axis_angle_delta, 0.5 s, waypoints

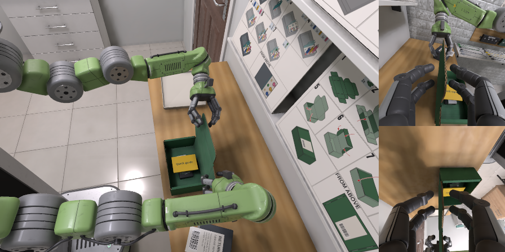R 653 -112 150, -13 57 -81, -99 -8 10, 30, tips 18 -23 146, 18 23 147, -18 23 146, -18 -23 147. L 661 78 229, -8 -92 -39, -98 1 18, 30, tips 19 23 147, 18 -23 147, -18 -23 147, -18 22 146. Base. Camera 489 -375 862, 14 57 -81, 98 -19 4

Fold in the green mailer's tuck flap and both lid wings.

right position: 0.0 0.0 0.0; gripper: 1.2; thumb: 0.0 0.9 0.0; index: 0.0 -1.0 0.0; middle: 0.0 -0.8 0.0; ring: 0.0 1.0 0.0
left position: 0.0 0.0 0.0; gripper: 1.1; thumb: 0.0 -1.0 0.0; index: 0.0 1.0 0.0; middle: 0.0 1.0 0.0; ring: 0.0 -0.8 0.0
base: 0.0 0.0 0.0
